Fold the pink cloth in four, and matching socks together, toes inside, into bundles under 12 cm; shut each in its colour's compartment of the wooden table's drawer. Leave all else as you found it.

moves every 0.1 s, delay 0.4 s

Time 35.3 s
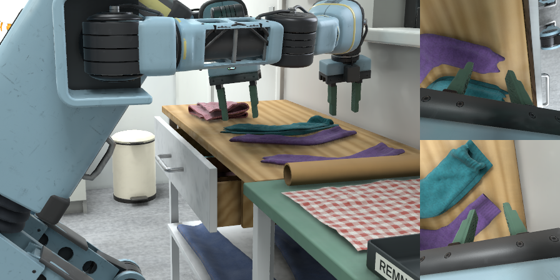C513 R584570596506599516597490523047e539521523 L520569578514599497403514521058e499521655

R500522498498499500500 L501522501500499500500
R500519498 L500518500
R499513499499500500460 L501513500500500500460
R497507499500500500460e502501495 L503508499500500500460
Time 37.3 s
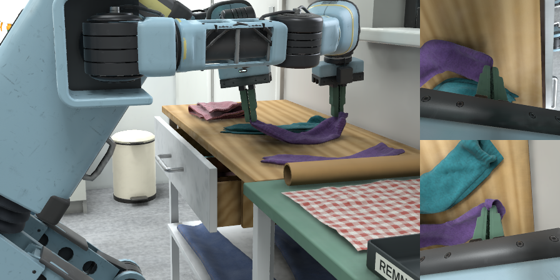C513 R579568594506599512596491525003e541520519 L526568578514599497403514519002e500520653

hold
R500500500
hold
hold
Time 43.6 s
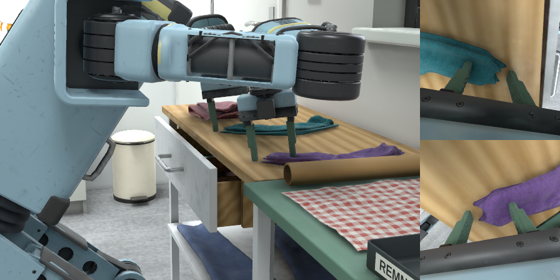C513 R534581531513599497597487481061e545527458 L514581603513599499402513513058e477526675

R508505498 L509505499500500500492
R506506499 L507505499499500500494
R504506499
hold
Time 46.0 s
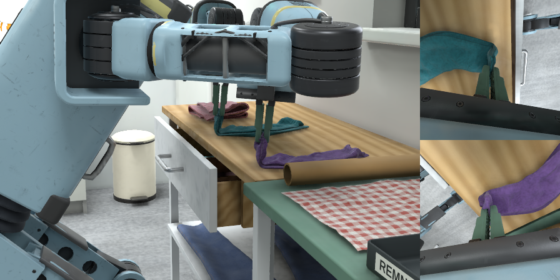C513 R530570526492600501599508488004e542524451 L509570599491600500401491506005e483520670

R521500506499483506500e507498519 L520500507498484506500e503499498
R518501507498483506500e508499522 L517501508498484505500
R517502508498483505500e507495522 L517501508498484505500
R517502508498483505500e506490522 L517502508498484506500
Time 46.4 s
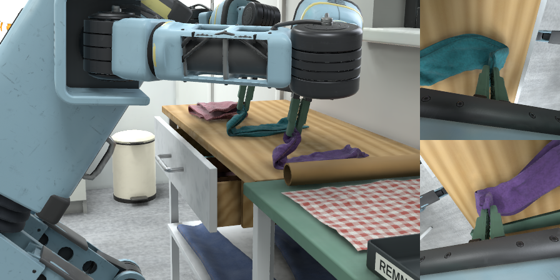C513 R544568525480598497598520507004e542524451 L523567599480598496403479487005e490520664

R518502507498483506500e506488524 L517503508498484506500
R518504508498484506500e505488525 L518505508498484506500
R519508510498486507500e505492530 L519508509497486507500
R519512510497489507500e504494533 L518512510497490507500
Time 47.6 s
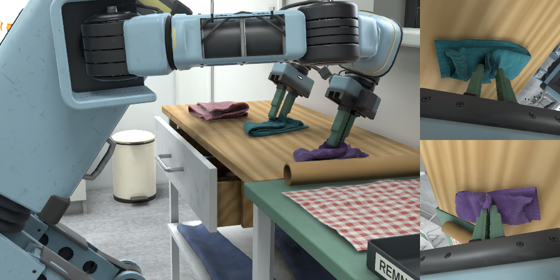C513 R565576535461588473573547550004e549517483 L543576609462588472429453447030e495527659

L500500500
hold
hold
R503490502e499490503 L503490502
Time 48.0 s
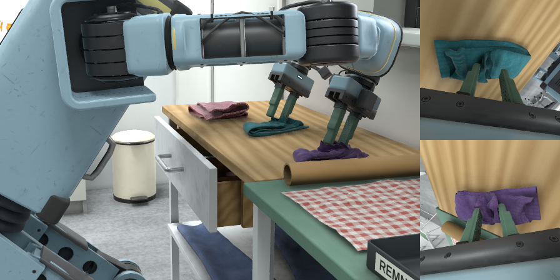C513 R565576535461588473573547550035e549517483 L543575609462588472429453447035e495527659

R507480505501499498513e498479506 L507480505501499499512
R511476508507496491500e498476497 L511476508507496492500
R514477508512494485513e497480481 L513477509513493485517
R513481506513493483500e496483476 L512481507514493483500
R510488505511494486500 L509488504512494486500
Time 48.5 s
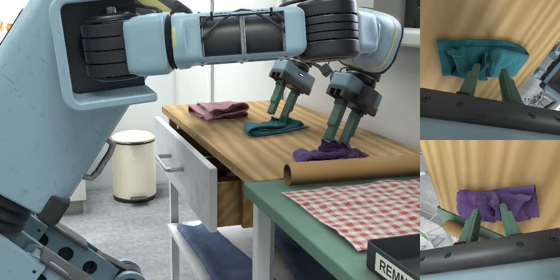C513 R566573535462589474573546550036e549516484 L544572609463588472429453447035e495526659

R505494504507497492500 L506494503507496492500
R502499502
hold
R500500500
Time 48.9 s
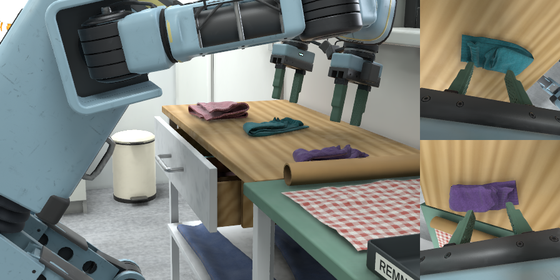C513 R571564538484598486575521563056e547506478 L549563613484598486428479434056e493517661

R501501501500500500491 L501501501500500500494
R508507506499500501500 L509507505499500501500
R515515512499500501492 L517515508
R512526510499500501500 L514526507499500501500
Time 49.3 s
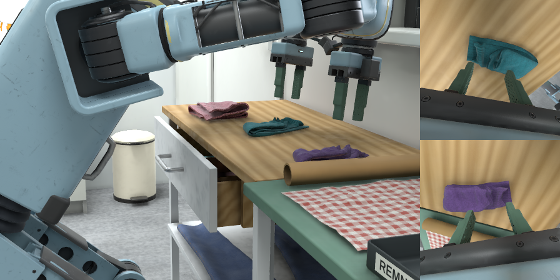C513 R572563539488599490575515564056e547505475 L550562613489599489429484432056e493515662

R505532504 L506532503
R500528500e502511503 L501528500
R499521500 L500520499
R500516500 L499516500
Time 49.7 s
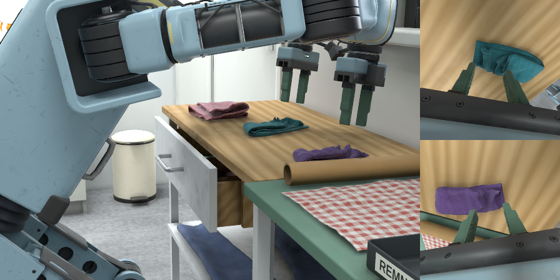C513 R576567542487599489575517564046e548508480 L554567616488599488429483432050e494517660

R500515500500500500460 L500515500500500500460
R498509498500500500460 L498510498500500500460e500501500
R495506496500500500460 L494506495500500500460
R492505493500500501490 L492505493500500501471
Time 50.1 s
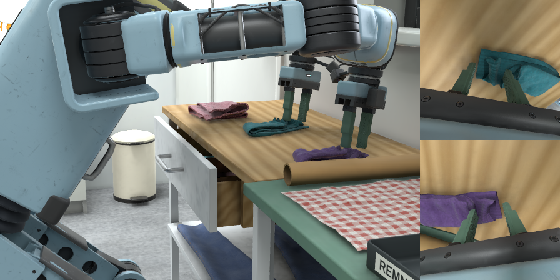C513 R577579543487598489575517564046e549513482 L555578616487598488429482432050e495523660

R492505492500500501491 L492505492
R495505495499500500492 L494505494
R496505496499500501491 L495506496
hold
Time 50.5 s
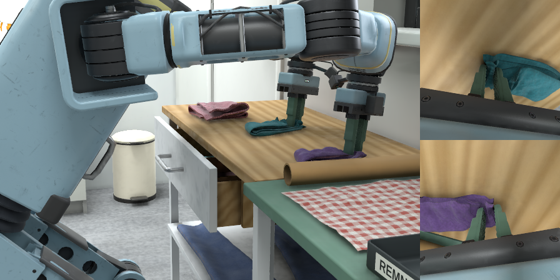C513 R576581542487599489575517564011e549515481 L554581615488599488429484432009e494524660

R499504498501500500500 L498504498500500500500
R497495496504500495500 L496496497504501495500
R495485494508500491500 L494485495509501491500
R494478494510500489495 L493477494511500489500
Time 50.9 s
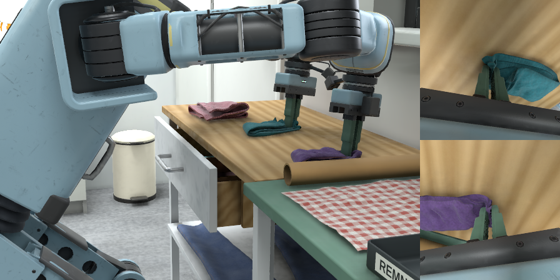C513 R574581540487599489575517564008e549515478 L552581613488599488429483432006e494524660

R494477495510500489500e492485468 L494477495510499489500
R496485497506500493500 L497486498506500494500
R499495499502500498500 L500496500502500498500
L501501500
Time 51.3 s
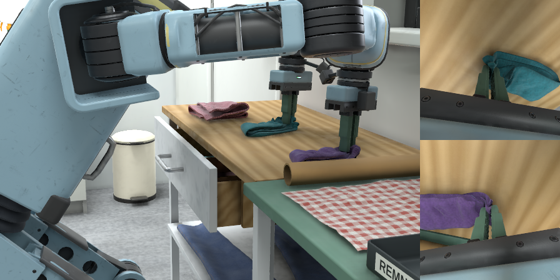C513 R572577538497600497576505565007e548513471 L550577611497600497427496431006e493522662

hold
hold
hold
L500500500
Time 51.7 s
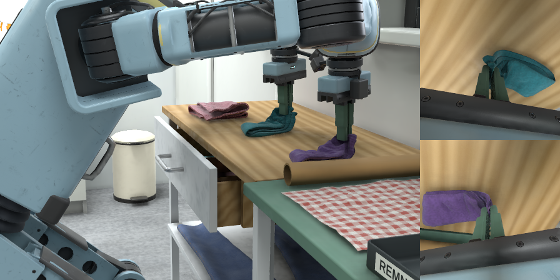C513 R571572537505600505575493565004e545509462 L549572610505600504428507431005e492517662

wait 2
R494492496501502498500 L494491497503502498500
R487483492503504497500 L488482493506505494500
R481477488504505496500 L482477488507507491500e495481503
R477478485504505495500 L478478486508507490500
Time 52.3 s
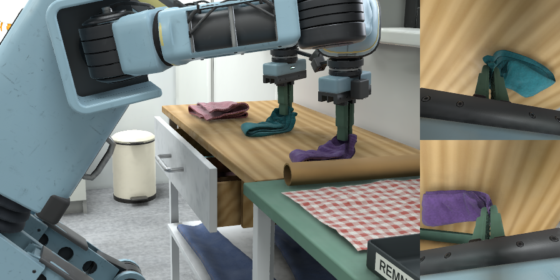C513 R571572537505600504575493565004e545509462 L549572610505600504428507431005e492517662

R475485484504505494500 L476486486509506490500
R477494486504505494500e488494476 L478494486508506491500
R482500489503503496500 L483499489505505493500
R486502492503502497500 L487502492504503495500
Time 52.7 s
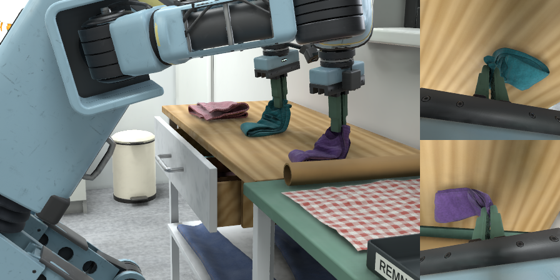C513 R566566534510599508578487561004e543506456 L544566607514598511425518437005e491512663

R484507490503503496500 L485507491505503493500
R481510487504503494500 L481510488506503491500
R481514487504502494500 L481513488506503491500
R484517489503501495500 L485516490505502493500
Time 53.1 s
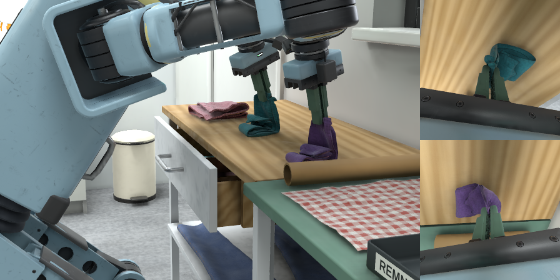C513 R556562528519597513580477555004e538504445 L535561601529594520423535446005e491508662

R488517492502500496500 L489517493504501494500
R490515495502500497529 L491515494503500495528
R494509497 L494509496
L498503499
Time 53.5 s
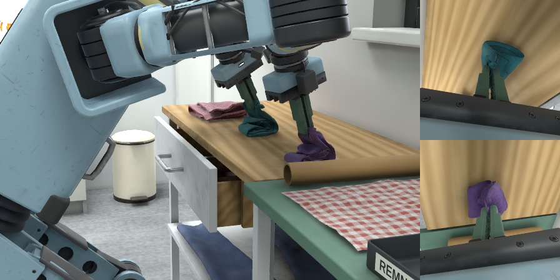C513 R548566523527595517580468550004e534507438 L527566597541587526426549453005e495508658

L500501501500500500500
hold
hold
hold
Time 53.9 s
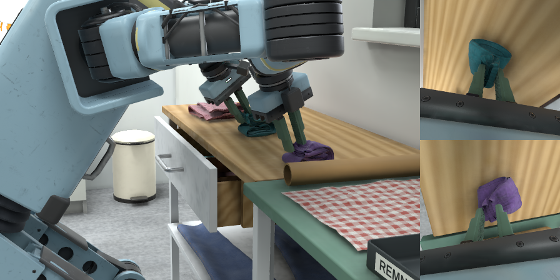C513 R544572521532593520579463549028e532511434 L524572594547583529430556456026e499512653

hold
R497490498500500500503 L497490498500500501500e500488498
R495479496499502502530e496486498 L495480496499501503519e495478499
R500473500496506508500e502479509 L501473499495506512500e485479514
R509471507494511513540e510477521 L510470504491511522529e474486527
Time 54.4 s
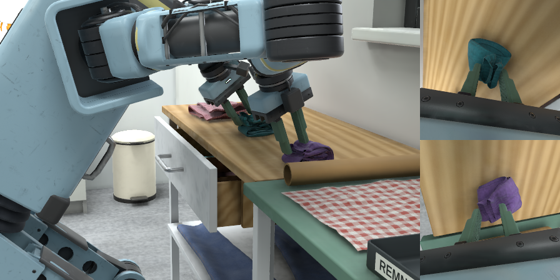C513 R544572521532593520579463549033e532511434 L523572594547583529430556456033e499512654

R514471512493513516500e513480529 L516469508488514527500
R514471512493513517533e512481530 L517469508488514527516
R512474510493511515500 L513473506490512522500
R509479508495509511500 L509481504493509516500
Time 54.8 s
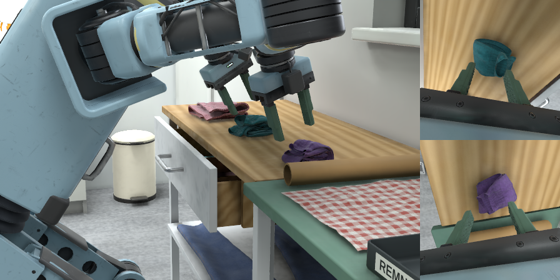C513 R544563520525596514584471545070e532506435 L523563594538590523420544458059e496505656

R505489505497505506500 L505491503496505509500
R502497501499502502500 L501497501
R500500500
hold
